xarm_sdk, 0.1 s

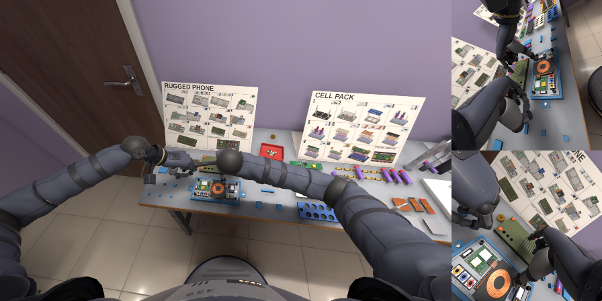R 482 16 840, 0 0 -100, 99 11 0, 64, tips 15 -7 124, 15 100 125, 6 44 74, -10 40 66, -21 40 59. L 452 155 842, 0 0 -100, -39 92 0, 0, tips 17 -40 105, 19 -51 107, 6 -43 68, -10 -41 60, -21 -40 55. Base. Head 0 50. Camera 127 0 1379, 65 0 -76, 0 -100 0
right.set_servo_cartesian([481.9, 15.8, 840.0, -179.9, -0.1, 96.2])
right.set_gripper_position(566)
right.move_thumb(14.8, -6.8, 124.3)
right.move_index(15.4, 100.4, 125.0)
right.move_middle(6.4, 44.0, 73.7)
right.move_ring(-9.7, 40.0, 65.5)
right.move_little(-21.0, 39.6, 59.1)
left.set_servo_cartesian([451.8, 154.5, 842.2, -179.8, -0.3, -157.1])
left.set_gripper_position(0)
left.move_thumb(17.3, -39.6, 105.4)
left.move_index(19.2, -51.3, 107.2)
left.move_middle(6.1, -43.3, 68.3)
left.move_ring(-9.9, -40.9, 60.4)
left.move_little(-21.1, -39.9, 54.7)
base.move(0.0, 0.0, 0.0)
head.move(0.1, 49.7)

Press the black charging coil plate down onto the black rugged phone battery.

right.set_servo_cartesian([487.0, 15.9, 836.9, -179.8, -0.1, 87.2])
right.set_gripper_position(564)
right.move_thumb(15.6, -6.1, 124.2)
right.move_index(15.5, 100.3, 125.0)
right.move_middle(6.5, 44.1, 73.4)
right.move_ring(-9.7, 40.1, 65.6)
right.move_little(-21.5, 39.5, 58.7)
left.move_thumb(17.6, -40.6, 105.2)
left.move_index(20.2, -49.4, 106.3)
left.move_middle(6.0, -43.4, 68.4)
left.move_ring(-10.0, -41.0, 60.3)
left.move_little(-21.1, -40.0, 54.9)
head.move(0.1, 49.6)
